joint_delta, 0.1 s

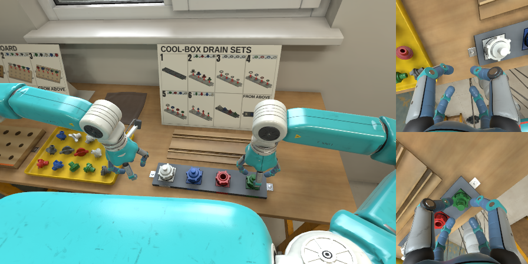R joints 66 70 -57 137 -90 93 86, 322 -245 83, -4 -1 -100, -100 9 3, 45, tips 0 -30 123, 29 0 123, 0 28 123, -28 0 123. L joints 92 50 -79 130 -88 81 34, 324 123 89, 0 0 -100, 43 -90 0, 46, tips 0 29 123, 30 0 123, 0 -30 123, -30 0 123. Torso joints 336. Base. Camera 33 -142 630, 62 11 -78, 8 -99 -8

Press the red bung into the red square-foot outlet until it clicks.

R487553523474520488461499t500501500i501500500m500501500r499500500 L500500500500500500500499t500500500i501500500m500500500r500500500 B500500500
